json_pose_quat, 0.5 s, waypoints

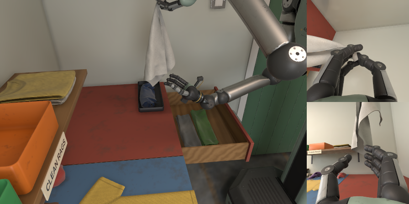R 663 -113 1023, 81 9 58, 10 -99 1, 31, tips 0 -25 145, 23 24 147, 0 24 147, -23 24 147. L 704 -142 1373, 81 -54 -24, 9 -30 95, 0, tips 0 0 140, 23 2 142, 0 -15 149, -23 1 143. Base. Camera 814 790 1511, -6 -84 -54, -100 9 -3
{"right": {"position": [0.663, -0.113, 1.023], "rotation": [0.043, -0.459, -0.028, -0.887], "gripper": 0.031, "thumb": [0.000, -0.025, 0.145], "index": [0.023, 0.024, 0.147], "middle": [0.000, 0.024, 0.147], "ring": [-0.023, 0.024, 0.147]}, "left": {"position": [0.704, -0.142, 1.373], "rotation": [0.509, 0.730, 0.298, 0.344], "gripper": 0.000, "thumb": [0.000, 0.000, 0.140], "index": [0.023, 0.002, 0.142], "middle": [0.000, -0.015, 0.149], "ring": [-0.023, 0.001, 0.143]}, "base": [0.000, 0.000, 0.000]}

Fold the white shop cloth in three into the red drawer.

{"right": {"position": [0.678, -0.108, 1.031], "rotation": [0.029, -0.460, -0.021, -0.887], "gripper": 0.025, "thumb": [0.000, -0.022, 0.146], "index": [0.023, 0.023, 0.146], "middle": [0.000, 0.023, 0.146], "ring": [-0.023, 0.020, 0.146]}, "left": {"position": [0.705, -0.140, 1.373], "rotation": [0.511, 0.730, 0.298, 0.343], "thumb": [0.000, -0.007, 0.136], "index": [0.023, 0.002, 0.143], "middle": [0.000, 0.001, 0.142]}}
